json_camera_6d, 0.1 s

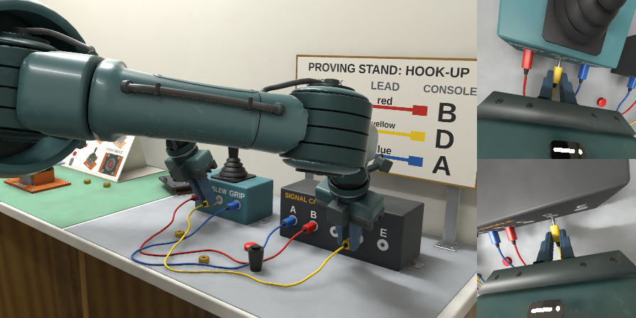R 203 150 918, 13 80 59, 75 31 -58, 14. L -72 93 1150, 37 85 38, 74 -3 -67, 14. Base. Camera 406, 0 -97 -23
{"right": {"position": [0.203, 0.150, 0.918], "rotation": [0.648, -0.519, 0.557, 0.751, 0.312, -0.582], "gripper": 0.014}, "left": {"position": [-0.072, 0.093, 1.150], "rotation": [0.554, -0.534, 0.639, 0.744, -0.029, -0.668], "gripper": 0.014}, "base": [0.000, 0.000, 0.000]}

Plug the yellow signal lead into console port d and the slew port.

{"right": {"position": [0.213, 0.147, 0.931], "rotation": [0.647, -0.523, 0.554, 0.751, 0.312, -0.582], "gripper": 0.007}, "left": {"position": [-0.061, 0.090, 1.162], "rotation": [0.553, -0.537, 0.638, 0.743, -0.029, -0.669], "gripper": 0.007}, "base": [0.000, 0.000, 0.000]}
